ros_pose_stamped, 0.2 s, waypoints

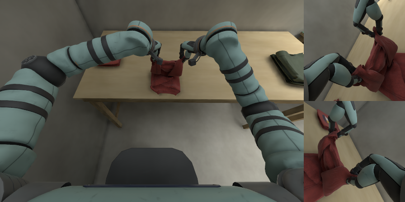R 580 -148 167, 22 -1 -98, 87 45 19, 1, tips 13 29 105, 18 42 106, 4 42 105. L 583 -17 167, 21 -1 -98, -87 46 -19, 0, tips 12 -31 104, 18 -41 105, 4 -41 104. Base. Head 0 50. Camera 163 0 496, 49 0 -87, 0 -100 0
right_pose: {position: {x: 0.5795, y: -0.1484, z: 0.1665}, orientation: {x: 0.522, y: 0.846, z: 0.056, w: 0.096}}
right_gripper: {position: 0.0007}
right_thumb: {thumb_x: 0.0129, thumb_y: 0.0289, thumb_z: 0.1051}
right_index: {index_x: 0.0178, index_y: 0.0425, index_z: 0.1056}
right_middle: {middle_x: 0.0040, middle_y: 0.0419, middle_z: 0.1051}
left_pose: {position: {x: 0.5825, y: -0.0168, z: 0.1667}, orientation: {x: -0.516, y: 0.850, z: -0.059, w: 0.090}}
left_gripper: {position: 0.0000}
left_thumb: {thumb_x: 0.0121, thumb_y: -0.0307, thumb_z: 0.1044}
left_index: {index_x: 0.0178, index_y: -0.0414, index_z: 0.1053}
left_middle: {middle_x: 0.0043, middle_y: -0.0407, middle_z: 0.1045}
base: {forward: 0.0000, left: 0.0000, turn_left: 0.000}
head: {pan: 0.000, tilt: 0.874}

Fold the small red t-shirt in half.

right_pose: {position: {x: 0.5945, y: -0.1492, z: 0.1807}, orientation: {x: 0.521, y: 0.845, z: 0.062, w: 0.102}}
right_gripper: {position: 0.0000}
right_thumb: {thumb_x: 0.0178, thumb_y: 0.0664, thumb_z: 0.0843}
right_index: {index_x: 0.0149, index_y: 0.0186, index_z: 0.0920}
right_middle: {middle_x: 0.0043, middle_y: 0.0305, middle_z: 0.0984}
left_pose: {position: {x: 0.5986, y: -0.0160, z: 0.1804}, orientation: {x: -0.515, y: 0.849, z: -0.063, w: 0.100}}
left_thumb: {thumb_x: 0.0175, thumb_y: -0.0654, thumb_z: 0.0839}
left_index: {index_x: 0.0148, index_y: -0.0177, index_z: 0.0910}
left_middle: {middle_x: 0.0040, middle_y: -0.0301, middle_z: 0.0986}
base: {forward: 0.0001, left: 0.0000, turn_left: 0.000}
